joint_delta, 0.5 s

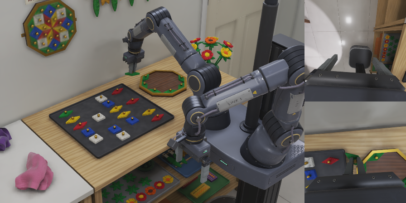R joints 86 40 -14 66 17 46 -19, 34 -786 91, 2 -17 -99, -99 -11 0, 11. L joints -16 20 3 102 -22 66 29, 423 140 280, 0 0 -100, 0 -100 0, 110. Torso joints 532. Base. Camera 1110 868 1189, -49 -67 -55, -81 59 0

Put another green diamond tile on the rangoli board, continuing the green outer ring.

R632523488471562525512496 B500500500
